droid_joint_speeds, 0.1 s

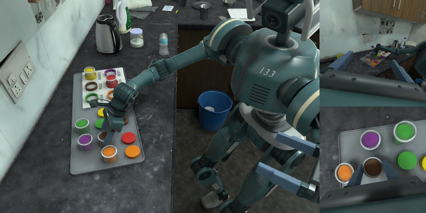R joints 55 27 -50 87 -143 89 45, 606 -179 908, 46 -4 -89, -8 -100 0, 55. L joints 19 48 42 118 -57 86 -30, 346 316 1240, 47 -88 -7, -88 -45 -16, 110. Torso joints 387. Base. Camera 682 512 1652, -30 -68 -67, -91 42 -1

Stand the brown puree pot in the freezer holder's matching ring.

[0.01, 0.00, 0.00, -0.02, 0.01, -0.01, -0.01, 0.53, 0.00, 0.00, 0.00, 0.00, 0.00, 0.00, 0.00, 0.00, 0.000, 0.000, 0.000, 0.00]
